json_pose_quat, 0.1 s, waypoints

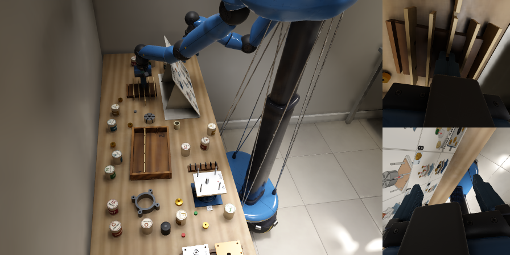R 460 26 1045, 0 0 -100, 0 -100 0, 94. L 609 248 878, 0 0 -100, -61 -79 0, 4. Base. Camera -567 1162 2017, 46 -53 -71, -72 -69 5
{"right": {"position": [0.460, 0.026, 1.045], "rotation": [0.000, 1.000, 0.000, 0.000], "gripper": 0.094}, "left": {"position": [0.609, 0.248, 0.878], "rotation": [0.002, -0.947, 0.321, 0.001], "gripper": 0.004}, "base": [0.000, 0.000, 0.000]}

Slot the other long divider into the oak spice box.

{"left": {"position": [0.610, 0.248, 0.900], "rotation": [-0.002, -0.947, 0.321, 0.000], "gripper": 0.000}}
